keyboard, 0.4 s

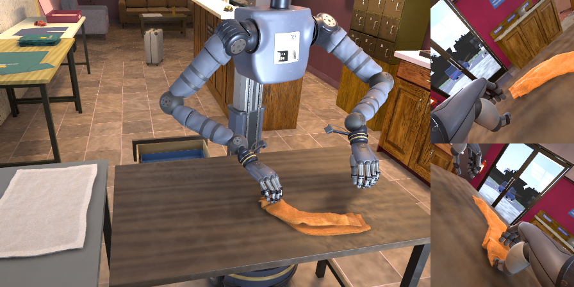R 214 727 1022, 24 92 -32, 56 -40 -73, 38, tips 15 20 125, 21 73 125, 4 73 125, -12 74 122, -28 75 109. L 503 666 1031, -1 96 -29, -3 29 96, 32, tips 15 -24 124, 21 -71 125, 4 -73 125, -13 -73 122, -27 -75 109. Base. Camera 885, 1 46 89, 100 -2 0

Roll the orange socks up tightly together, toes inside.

R> d4 f4 s5 i8 j6 x7 thumb 0 5 0 index 0 -5 0 middle 0 -4 0 ring 0 -5 0 little 0 -5 0 L> d30 r1 w83 k10 e6 z4
